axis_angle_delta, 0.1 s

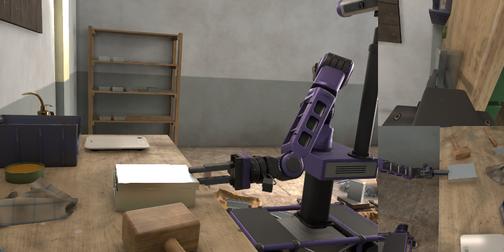R 635 430 51, 100 0 -7, -7 -2 -100, 18. Camera 838 1155 317, -24 -95 -19, -97 24 6

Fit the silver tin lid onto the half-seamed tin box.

position: 0.3 0.0 0.1; rotation: -0.11 0.98 -0.15 6.8; gripper: 1.4
